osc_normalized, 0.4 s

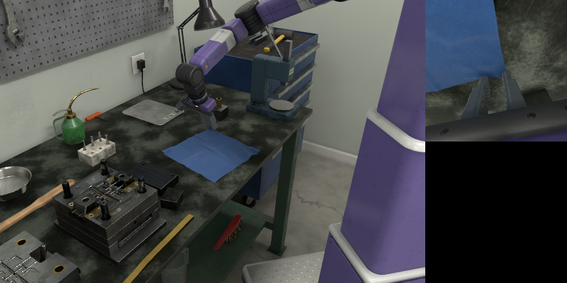R 488 383 30, 24 -35 -90, 83 56 0, 23. Camera -808 672 734, 84 -19 -51, -22 -98 1

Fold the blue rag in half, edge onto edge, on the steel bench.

[0.004, -0.004, -0.074, 0.000, 0.000, 0.000, 0.59]
